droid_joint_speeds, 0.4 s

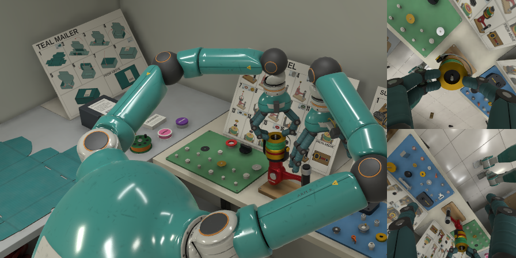R joints 133 67 -69 99 113 -106 -89, 482 -156 254, 1 0 -100, -90 43 0, 126, tips 0 -75 146, 12 74 147, -12 74 147. L joints 132 51 -82 81 -73 95 22, 562 83 177, 1 0 -100, 79 -61 0, 35, tips 0 27 129, 12 -26 131, -12 -26 131. Torso joints 356. Base. Camera -536 -1011 1153, 51 69 -52, 77 -63 -8

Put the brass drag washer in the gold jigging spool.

[0.00, 0.00, 0.00, 0.00, 0.00, 0.00, 0.00, 0.00, 0.000, 0.000, 0.000, 0.000, 0.000, 0.000, 0.000, 0.000, 0.000, 0.05, 0.02, 0.03, -0.03, 0.03, 0.08, -0.02, 0.71, 0.000, 0.003, 0.000, 0.000, -0.002, -0.002, 0.000, -0.002, -0.002, 0.000, 0.000, 0.000, 0.000]
